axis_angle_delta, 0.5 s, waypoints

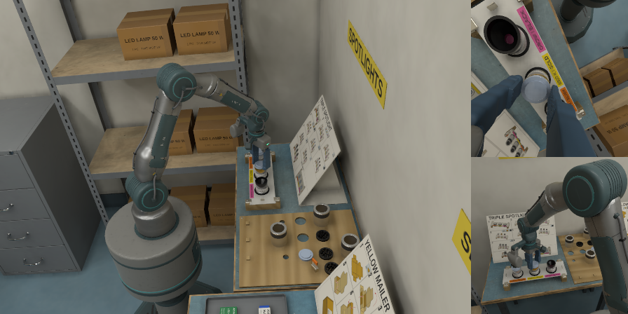R 444 251 100, -7 7 -100, -66 75 10, 47. Base. Camera 389 -1159 1183, -2 80 -60, 99 -5 -10

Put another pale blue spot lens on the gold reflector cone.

position: -0.1 0.1 -0.3; rotation: 0.79 0.43 0.44 0.5; gripper: 5.8
base: 0.0 0.0 0.0
